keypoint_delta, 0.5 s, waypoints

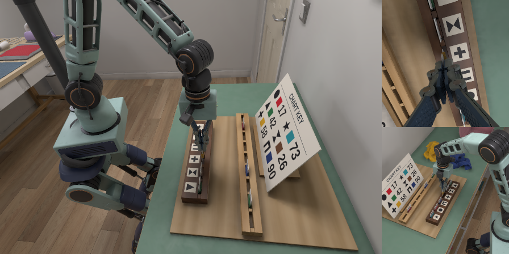R -8 480 458, 1 100 -1, -99 1 12, 0. Camera 592, -6 66 75, 100 9 0

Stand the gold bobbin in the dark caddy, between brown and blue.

R499510500496500500505500499
